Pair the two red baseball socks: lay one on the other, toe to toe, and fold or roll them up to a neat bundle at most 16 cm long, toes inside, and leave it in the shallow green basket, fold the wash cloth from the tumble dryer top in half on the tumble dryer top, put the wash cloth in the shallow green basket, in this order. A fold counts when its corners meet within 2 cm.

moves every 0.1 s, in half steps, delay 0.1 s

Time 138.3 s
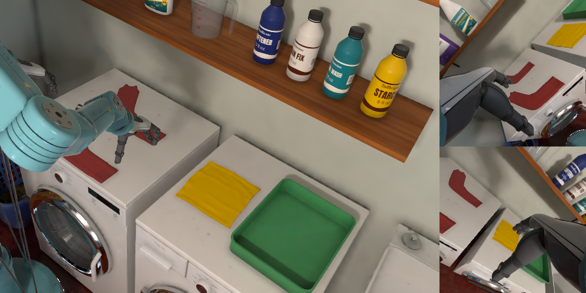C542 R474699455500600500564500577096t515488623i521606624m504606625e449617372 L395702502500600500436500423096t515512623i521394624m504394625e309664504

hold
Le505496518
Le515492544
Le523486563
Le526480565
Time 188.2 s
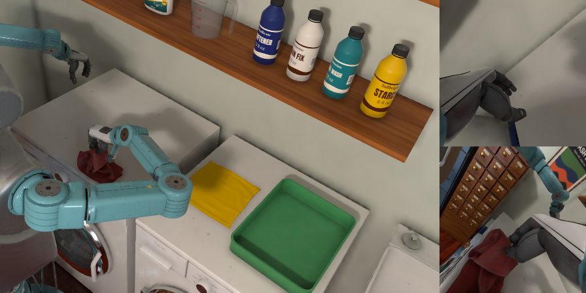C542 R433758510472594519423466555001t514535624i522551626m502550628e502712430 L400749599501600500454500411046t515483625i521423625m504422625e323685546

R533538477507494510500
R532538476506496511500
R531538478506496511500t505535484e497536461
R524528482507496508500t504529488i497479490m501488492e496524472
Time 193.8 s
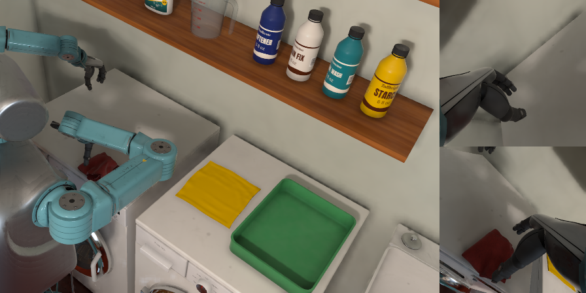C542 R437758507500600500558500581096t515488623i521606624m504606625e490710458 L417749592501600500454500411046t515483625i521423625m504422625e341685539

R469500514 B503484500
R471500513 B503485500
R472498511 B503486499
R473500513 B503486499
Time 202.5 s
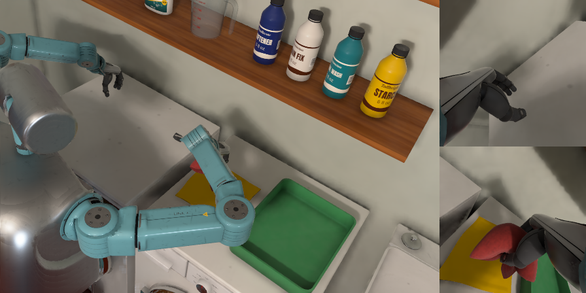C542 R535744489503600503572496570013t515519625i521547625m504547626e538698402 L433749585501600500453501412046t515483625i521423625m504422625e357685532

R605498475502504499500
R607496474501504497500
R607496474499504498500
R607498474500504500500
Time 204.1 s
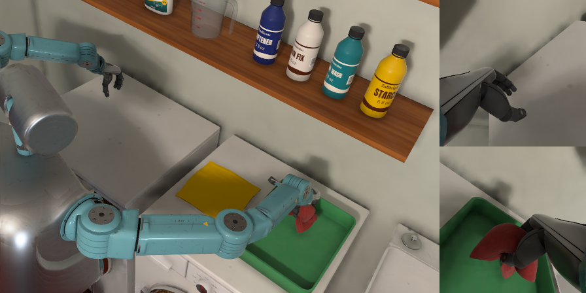C542 R608765470504600503579495561013t515519625i521547625m504547626e538708400 L433749585501600500453500412046t515483625i521423625m504422625e357685532

R502546499
R500536500500500500500i500499500
R498522501t501497500i501511503m500511502
Rt501488500i501531504m500531503
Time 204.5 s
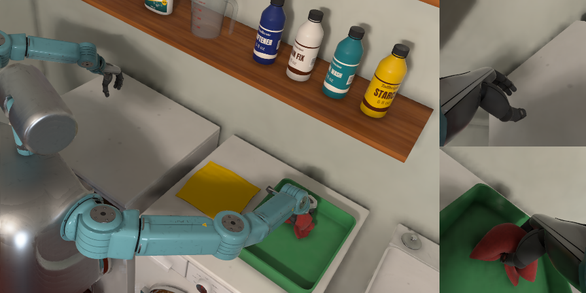C542 R608774470504600503579495561013t515519625i521547625m504547626e537713403 L433749585501600500453500412046t515483625i521423625m504422625e357685532

R500500500t501483500i501542501m500539500
Rt500484499i499538498m501535497
Rt500491500i499520497m501520497
Ri499509498
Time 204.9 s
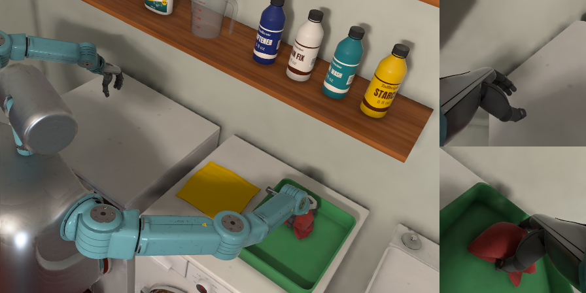C542 R608774470504600503579495561072t515502624i522589627m504588626e537714403 L433749585501600500453500412046t515483625i521423625m504422625e357685532

hold
Ri500501499
Rt500505500m500498500
Rt500512501i500495501m500496500
R500498500t501519500i500490501m500493499
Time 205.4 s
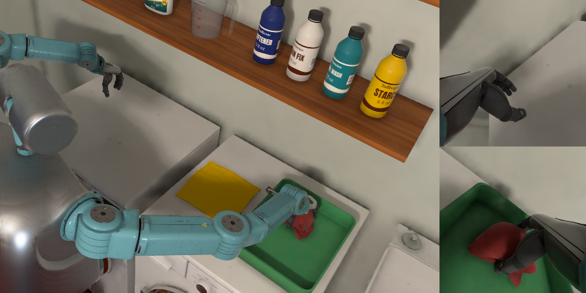C542 R608774470504600503579495561076t515502625i521593625m504592626e537714403 L433749585501600500453500412046t515483625i521423625m504422625e357685532

Rt500512500i500492501
Rt500504500i500496500m500496500
R500498500t500500499i500497499m500495500
Rt500499499i500498499m500495500
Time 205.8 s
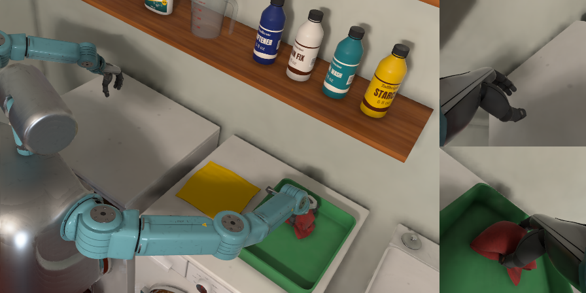C542 R608774470504600503579495561055t516515625i521584626m504586625e537714403 L433749585501600500453500412046t515483625i521423625m504422625e357685532

Rm500496500
R500498500t499500500i500498500m500496501
Rm500497500
hold
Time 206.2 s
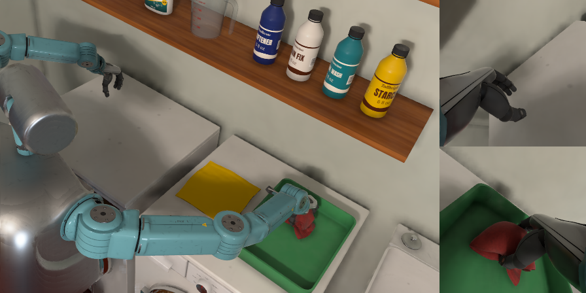C542 R608774470504600503579495561051t515515624i521582626m504580625e537713403 L433749585501600500453500412046t515483625i521423625m504422625e357685532

Rm500498500
R499498498
Re502492499
R500498500i500499500m500499500
hold
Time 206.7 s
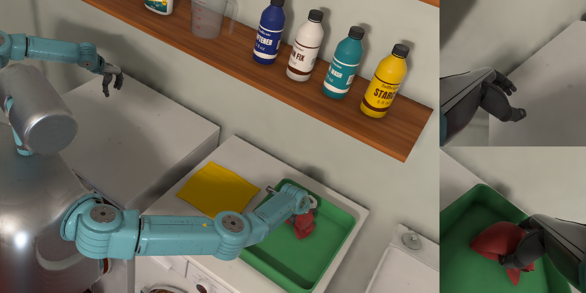C542 R608773470504600503579495561050t515515625i521581626m504578625e538713402 L433749585501600500453500412046t515483625i521423625m504422625e357685532

hold
R500494500
R500468500
R500442500
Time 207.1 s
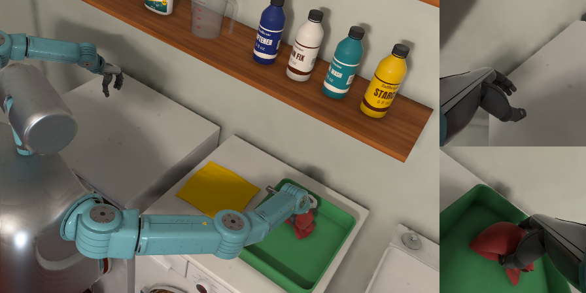C542 R608773470504600503579495561049t515515625i521580626m504578625e538712402 L433749585501600500453500412046t515483625i521423625m504422625e357685532

R497428499m500499500
R492428502
R475432509
R457440517t500501500
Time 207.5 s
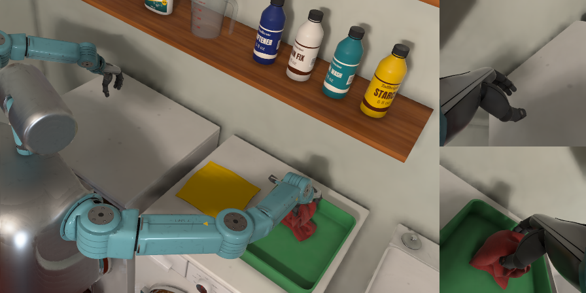C542 R607759471505600503579494561049t515515625i521580626m504577625e539706399 L433749585501600500453500412046t515483625i521423625m504422625e357685532

R435452526500498500500e504472473
R420464532499496503500t500503500i500498500m500499500e502476483
R411480537497490504500t500507499i500495499m500498499e501486488
R407490543499486503500t501510499i500493499m500496499e501492502
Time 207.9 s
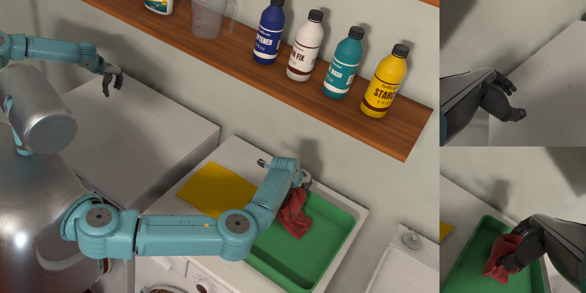C542 R594749475504600503579495562047t515516625i521580626m504577625e540701394 L433749585501600500453500412046t515483625i521423625m504422625e357685532

R406502544496486502500t501507499i500495499
R405500547499484503500t500503500i500498500m500497500
R404502545497484504500
R407502546497484504500t500499500
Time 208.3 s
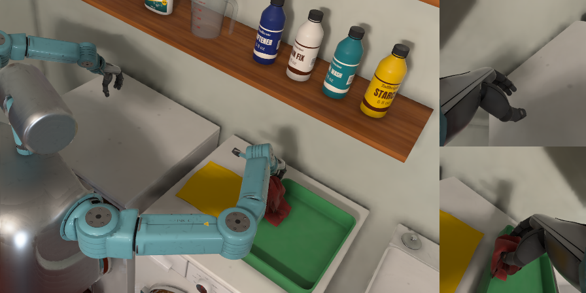C542 R574748485503600502572496570034t516524624i521573625m504573625e539700395 L433749585501600500453500412046t515483625i521423625m504422625e357685532

R405504547497484504500t500499500m500498500e497494531
R405504547499484503500
R406502544499484503500t500499500
R413500540497486504500
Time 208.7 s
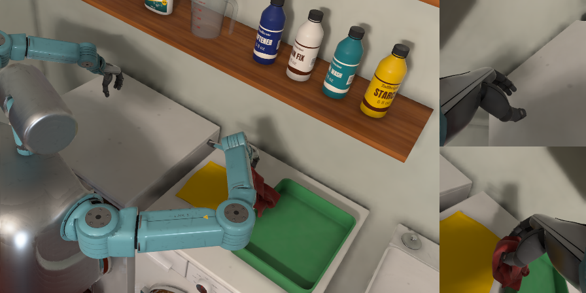C542 R551748496501600501562499578035t515523624i521574625m505571625e538700403 L433749585500600500453500412046t515483625i521423625m504422625e357685532

R444500526498492501500
hold
hold
hold
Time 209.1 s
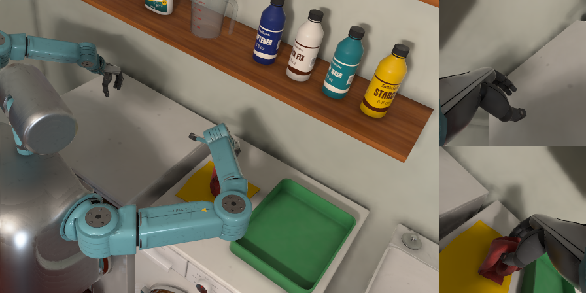C542 R541748500501600500558500581035t515522624i521574625m505571625e538700407 L433749585501600500453500412046t515483625i521423625m504422625e357685532

Rt500499500
hold
hold
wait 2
R502494499t500508499i500495500m500498500
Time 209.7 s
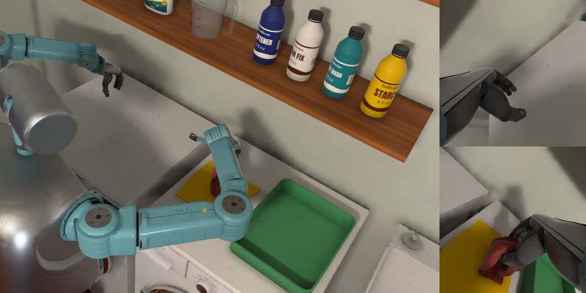C542 R542748500500600500558500581036t515521624i521574625m505571625e538700407 L433749585501600500453500412046t515483625i521423625m504422625e357685532

R504488498t502520496i500487498m500494499
R507482496t503531490i499480495m500490497
R510478493t503530488i499480493m500488496
R514466488504500498500t502522490i499484494m500489497
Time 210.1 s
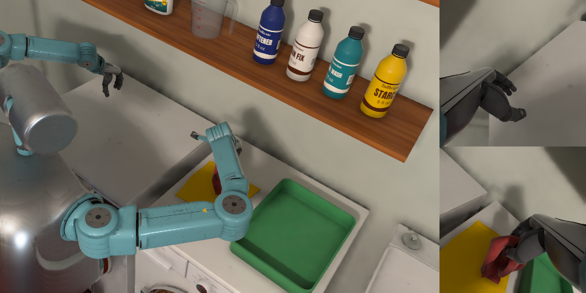C542 R543746499500600500558500581009t516539620i521562623m505564623e538699406 L433749585501600500453500412046t515483625i521423625m504422625e357685532

R519454481505500497500t502519492i500485495e504480470
R525446475506502494500t502516494i500486496m500493499e504476466
R527442474508502493500t501512496i500489497m500495499
R530440472508502493500t500507498i500492498m500496499
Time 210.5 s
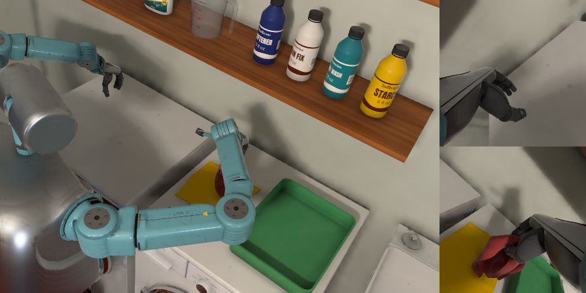C542 R547736495503600504559495581007t516540621i520562624m504561624e538695401 L433749585501600500453501412046t515483625i521423625m504422625e357685532

R534438470506502494500t500504500i500494499m500497500
R537436468506504494500t500501500i500496499m500498500
R541434466509506495500t500500501i500498500
R546436464508508493500t500499501m500498500
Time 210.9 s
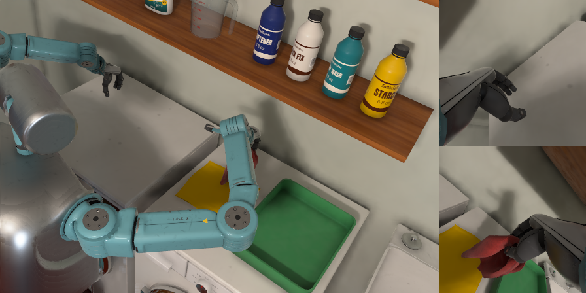C542 R555722489508599510560488579010t516537623i521562625m504561625e539692394 L433749585501600500453500412046t515483625i521423625m504422625e357685532

R551440463508508493500t499499501i500499500
R559454461506508494500t499499500m500499500
R567470459503510496500m500499500e498492471
R572484456502510499500e498494476
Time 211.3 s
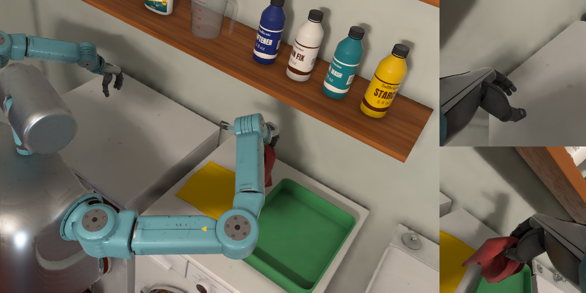C542 R567711481512598514564481575013t515534624i521562625m504560625e539690387 L433749585501600500453500412046t515483625i521423625m504422625e357685532

R575494457502510499500e498502476
R578500455501510497500t500500501i501500500e499506482
R579502457501510497500e501504488
R578502455502510499500
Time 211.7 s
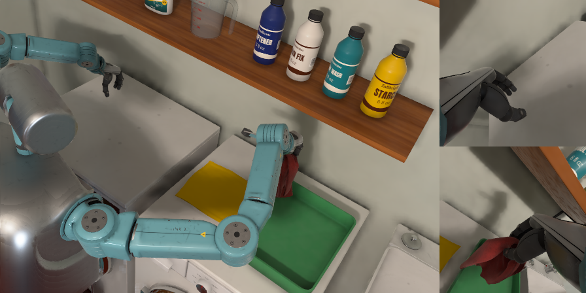C542 R583710472514598514569480570014t515533624i521562625m504560626e539690382 L433749585501600500453501412046t515483625i521423625m504422625e357685532

R576502459502510499500
R568510466500508500500
R562520471498504501500
R556528477496502502500
